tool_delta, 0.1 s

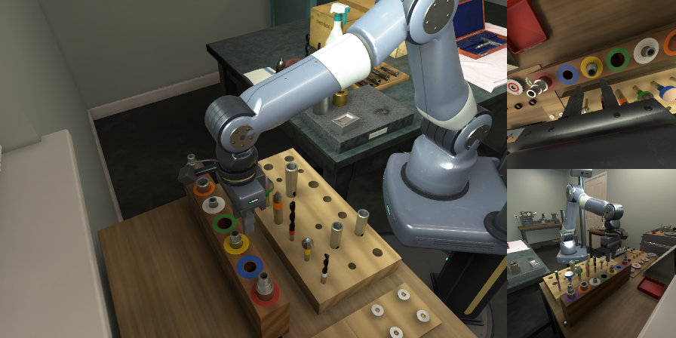R -53 528 437, -1 100 0, -45 0 89, 34. Base. Camera 1506, -4 67 74, 100 6 0

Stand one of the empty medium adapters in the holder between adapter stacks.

R458488494500500500500 B500500500
